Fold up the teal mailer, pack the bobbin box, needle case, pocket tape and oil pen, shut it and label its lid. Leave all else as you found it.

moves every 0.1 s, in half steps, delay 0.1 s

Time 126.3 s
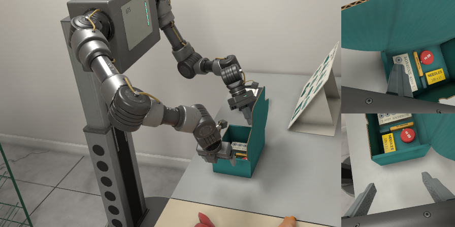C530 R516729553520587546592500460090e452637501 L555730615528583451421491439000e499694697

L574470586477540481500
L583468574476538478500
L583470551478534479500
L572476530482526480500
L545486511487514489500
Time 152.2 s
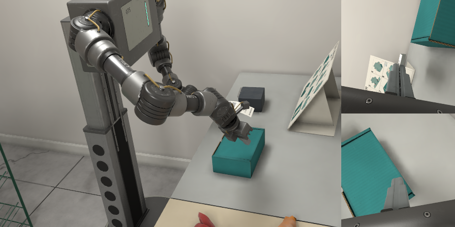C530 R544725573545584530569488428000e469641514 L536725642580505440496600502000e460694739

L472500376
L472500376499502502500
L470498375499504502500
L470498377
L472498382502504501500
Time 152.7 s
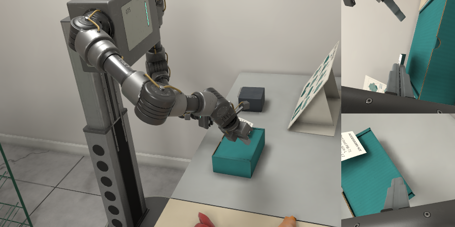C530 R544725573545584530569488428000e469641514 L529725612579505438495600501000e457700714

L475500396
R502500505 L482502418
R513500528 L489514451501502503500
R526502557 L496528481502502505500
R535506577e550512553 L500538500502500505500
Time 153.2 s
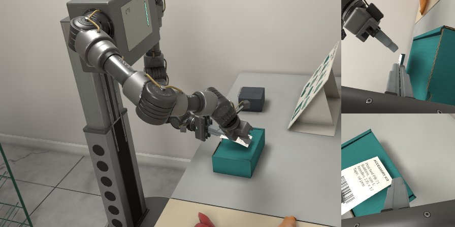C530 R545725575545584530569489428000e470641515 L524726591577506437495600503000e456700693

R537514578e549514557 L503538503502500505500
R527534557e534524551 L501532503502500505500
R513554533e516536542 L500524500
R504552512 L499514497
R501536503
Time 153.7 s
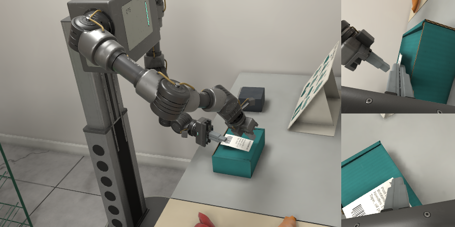C530 R551732589545584530569489428000e479646527 L525734592577510437491599504000e456700691

R500522500499498497500
R500518500
R500510500
hold
hold
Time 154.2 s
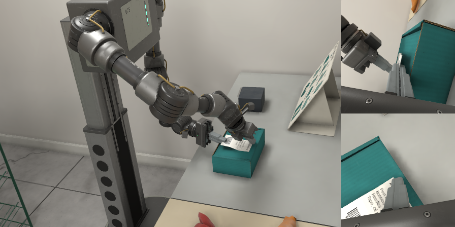C530 R551736589546583530569487429000e479650529 L525734592577510437491599504000e456700690

L499498502500500500514
L499494502
L499492502
L497492501
L487496506
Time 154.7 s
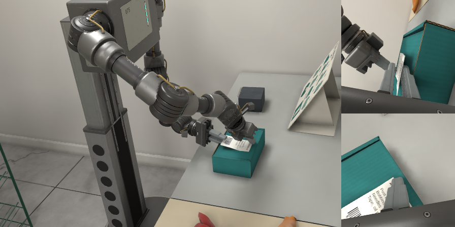C530 R551736589546583530569487429000e479650529 L525733592577510437491600504014e456700691

L474496512
L458496520
L444492528
R501498498 L438484539
R498488493 L441476548500500500540
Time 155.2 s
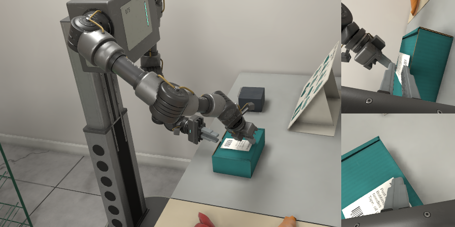C530 R551736589546583530569487429000e479650529 L515731596577510437491599504014e451700695

R484486462 L457468556500500500540
R470492433 L473462560500500500540
R471510442 L488466555498500499537
R485520471 L494474543e503494548
R500520496 L501486526
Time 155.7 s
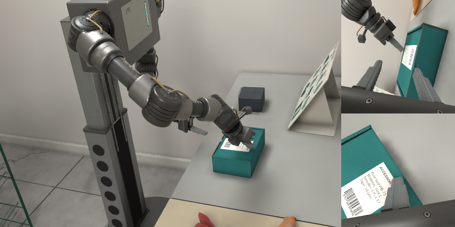C530 R547735580546584530569487429000e473648522 L507724609577510437490599504068e444699711

R504510501
R504498501
R497488503e504490495
R463486518e489492483
R430494531e474504477
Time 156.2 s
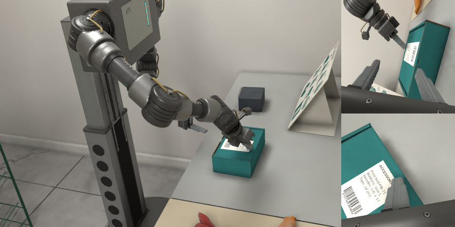C530 R546735580546584530569487429000e473648522 L508723611577510437490599504069e444698715

R436510529
R469520514
R495520502 L500500500
R502512501
R500496500
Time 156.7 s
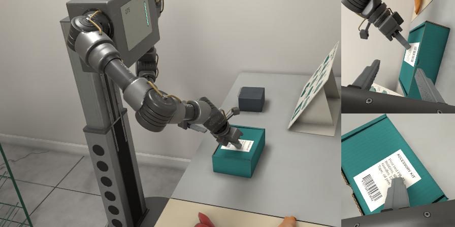C530 R537736584546583530569487429000e469650519 L507722612577510437491599504069e444698715

R504486506
R518484537
R530492567
R526510561
R515522529
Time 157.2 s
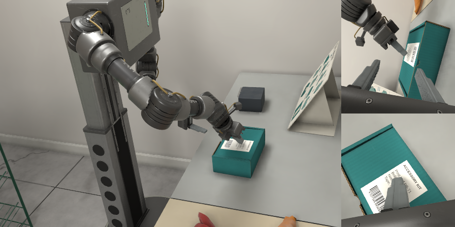C530 R540735592546583530569488429000e473651523 L507723611577510437491599504069e444698715

R503520503
hold
R495498496e503492497
R490486498
R460484515
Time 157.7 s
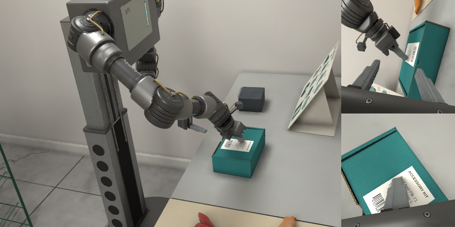C530 R541736594546583530569488429000e475652526 L507723611577510437491599504069e444698715

R433492530
R436512527
R469524514
R495522502
R502510501
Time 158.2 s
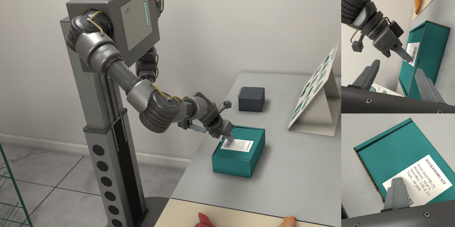C530 R531737598546583530569487429000e471655524 L507722611577510437491600504069e444698715

R500496500e505490498
R498482493
R484480462
R472490434
R471514440
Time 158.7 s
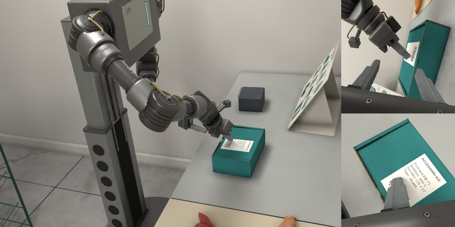C530 R530734594546584530569487429000e470652522 L508723612577510437490599504069e444698715

R485526471
R498524495
R503506503
R501488503
R500464500499500502540e511474489
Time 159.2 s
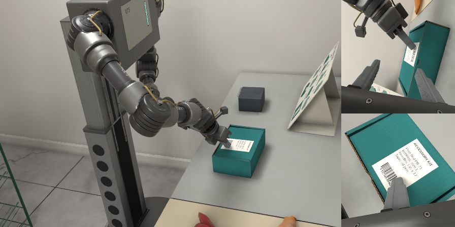C530 R527737588546584530569487429000e464653517 L507723612577510437491599504069e444698715

R493434489500502500540e505454474
R483416477500500500540
R469412463500500500540
R459418450500500500540
R456436442500500500528
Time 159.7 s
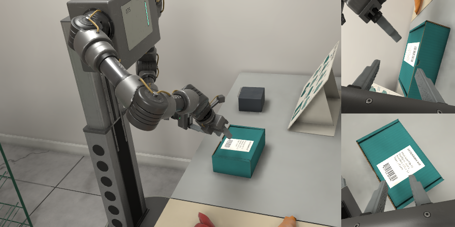C530 R523720583546584530569487429049e463643510 L508723612577510437491599504069e444698715

R456454442
R460474448
R468484460
R481492476
hold
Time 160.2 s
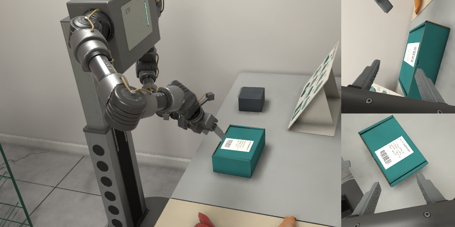C530 R513711571546584530569487429070e450634499 L508723611577510437491599504069e444698715

hold
hold
hold
hold
L497498501
hold
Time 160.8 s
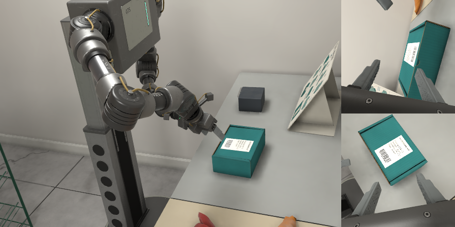C530 R513711571546584530569487429070e449634499 L508723611577510437491599504069e444698715

hold
hold
hold
hold
hold
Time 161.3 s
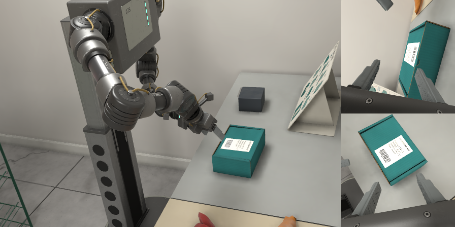C530 R513711571546584530569487429070e449634499 L507722612577510437491599504069e444698715

hold
hold
hold
hold
hold
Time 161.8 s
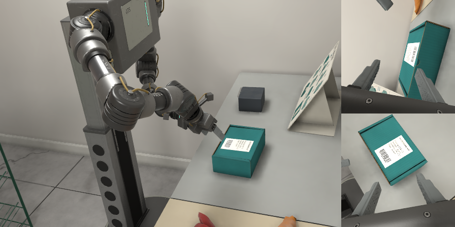C530 R513711571546584530569487429070e449634499 L507722612577510437491599504069e444698715

done
